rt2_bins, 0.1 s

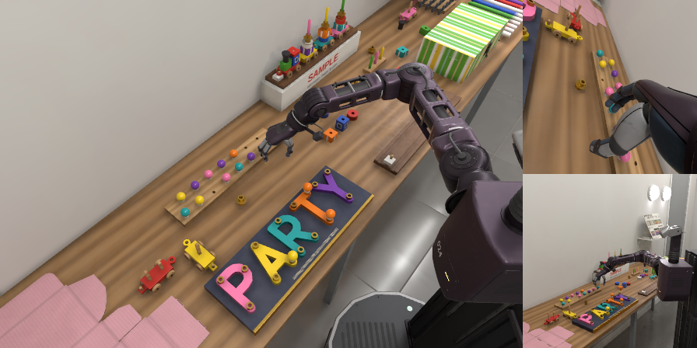R 469 -381 122, 3 1 -100, 98 20 3, 53, tips 12 7 104, 20 72 105, 6 72 105, -8 34 55, -18 33 50. Base. Camera 486 366 994, 2 -61 -79, -100 -3 -1

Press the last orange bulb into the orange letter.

0 144 118 127 129 128 113 87 128 128 128 128 128 128 128 128 128 128 128 128 128 128 128 128 128 128
